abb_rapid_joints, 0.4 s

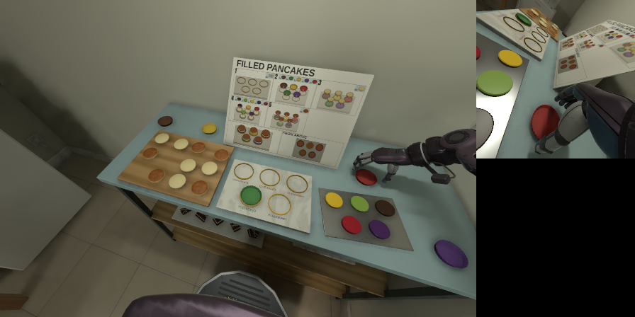R joints 88 53 -106 60 136 -61 -79, 551 -299 33, 0 1 -100, 34 94 1, 74, tips 12 -4 104, 18 83 105, 3 82 106, -10 83 103, -23 80 90. Torso joints 638. Base. Camera 125 18 504, 61 18 -77, 28 -96 0
MoveAbsJ [87.5,53.2,-106.2,60.3,136.3,-61.5,-79.3], vmax, fine, tool0;
g_MoveTo 74.3;
Set_thumb [12.3,-4.3,104.3];
Set_index [17.8,82.7,105.4];
Set_middle [3.3,82.5,105.6];
Set_ring [-10.5,82.6,102.6];
Set_little [-22.6,80.2,89.6];
Set_torso [638.4];
Set_base [0.0,0.0,0.0];

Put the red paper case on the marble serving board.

MoveAbsJ [86.7,52.8,-106.1,59.6,136.2,-60.8,-79.5], vmax, fine, tool0;
g_MoveTo 75.0;
Set_thumb [12.4,-4.3,104.3];
Set_middle [3.3,83.2,105.6];
Set_ring [-10.5,82.8,102.5];
Set_little [-23.2,83.0,88.0];
